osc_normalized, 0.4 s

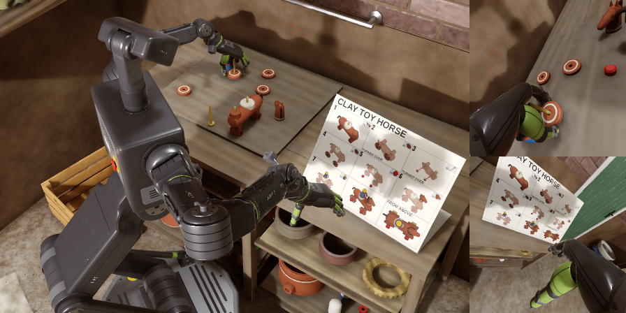R 354 -347 197, 0 0 -100, 100 0 0, 96, tips 15 -12 123, 21 106 124, 4 106 125, -13 107 122, -28 104 102. L 511 507 39, 0 -1 -100, -97 26 0, 49, tips 15 -16 124, 24 -80 125, 6 -80 125, -10 -42 56, -22 -42 50. Base. Camera -204 -1163 1359, 28 66 -70, 91 -41 -3

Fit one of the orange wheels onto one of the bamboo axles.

[-0.002, 0.000, 0.001, 0.000, 0.000, 0.000, -1.00, 0.000, 0.000, 0.000, 0.000, 0.000, 0.000, 0.000, 0.000, 0.000, 0.000, 0.000, 0.000, 0.000, 0.000, 0.000, -0.332, 0.144, 0.000, 0.000, 0.000, 0.000, 0.28, 0.000, 0.000, 0.000, 0.000, 0.000, 0.000, 0.000, 0.000, 0.000, 0.000, 0.000, 0.000, 0.000, 0.000, 0.000, 0.000, 0.000, 0.000]
